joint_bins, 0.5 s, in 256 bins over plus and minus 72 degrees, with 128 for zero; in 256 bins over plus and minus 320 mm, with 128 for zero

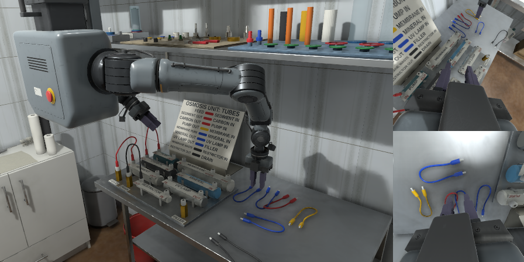R joints 84 49 -122 78 -53 4 -67, 498 -401 976, 0 1 -100, -15 99 1, 27. L joints 25 52 -41 133 -55 -24 69, 386 69 1153, 32 -66 -68, -90 -44 -1, 36. Torso joints 626. Base. Camera -452 -962 1615, 69 64 -35, 67 -74 -3

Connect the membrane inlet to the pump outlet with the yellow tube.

120 115 128 106 133 136 123 74 127 129 128 130 128 127 129 99 128 128 128 128
